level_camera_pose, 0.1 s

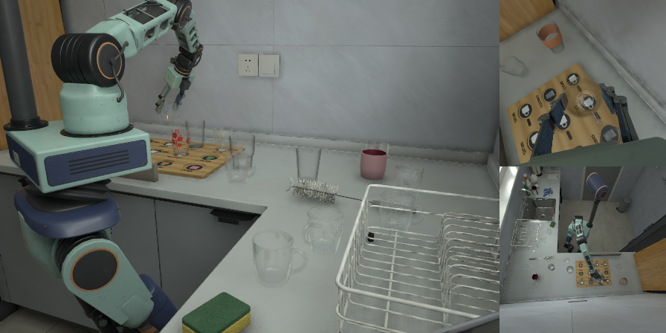R -332 282 1622, -43 82 38, 66 0 75, 74. Base. Camera 447, 0 31 95, 100 1 0
R417571655457582538566500575074 B500500500

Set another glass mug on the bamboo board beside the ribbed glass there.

R417578655457581539567500575056
